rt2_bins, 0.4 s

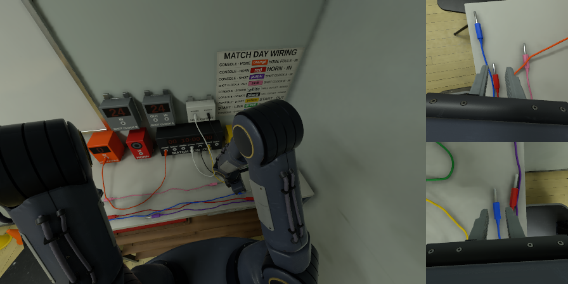R 364 -202 65, 1 -43 -90, -100 -3 1, 27. L 342 421 105, 17 39 -90, 97 -23 9, 27. Base. Camera 52 -12 726, 68 -11 -72, -16 -99 0

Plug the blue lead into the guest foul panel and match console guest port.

0 128 128 128 128 128 128 191 116 191 118 130 138 166 191 128 128 128
